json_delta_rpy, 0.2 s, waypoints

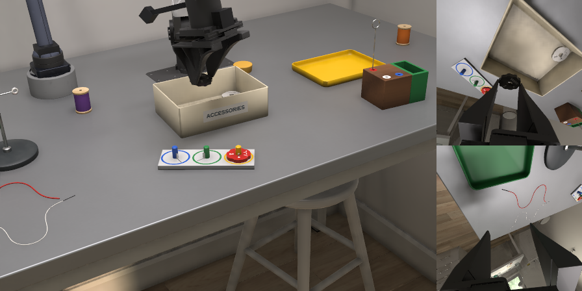R 339 -344 115, 40 40 -83, -19 92 35, 75. L 337 186 101, 18 8 -98, -28 96 3, 39. Camera 1210 -256 486, -78 42 -47, 49 87 -4

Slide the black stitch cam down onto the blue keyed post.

{"right": {"position": {"x": 0.0, "y": 0.1, "z": 0.0}}, "left": {"position": {"x": 8.0, "y": -7.5, "z": 0.1}, "rotation": {"roll": -1.1, "pitch": 0.1, "yaw": -8.5}, "grip": 0.38}}
